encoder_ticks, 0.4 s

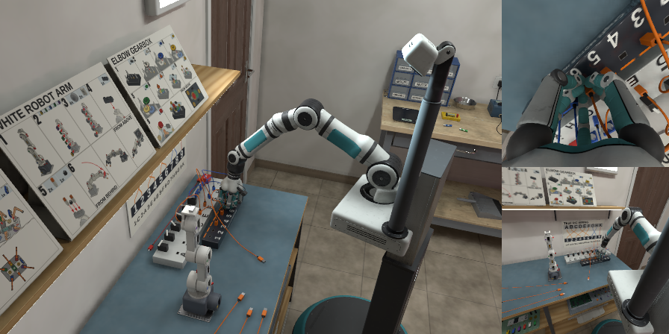R joints -8 58 81 17 39 -18, 684 130 66, 4 19 -98, 97 22 9, 16, tips 0 -13 144, 10 -3 144, 13 10 146, -13 11 146, -9 -3 143. Torso joints 727. Base. Camera -232 1455 1289, 44 -72 -53, -84 -54 5
1961,2703,2968,2237,2488,1841,16,0,-13,144,10,-3,144,13,10,146,-13,11,146,-9,-3,143,727,0,0,2048

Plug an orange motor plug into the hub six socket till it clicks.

1961,2708,2959,2233,2497,1809,1,0,-13,144,9,-3,143,6,8,143,-5,6,142,-7,-3,142,727,0,0,2048
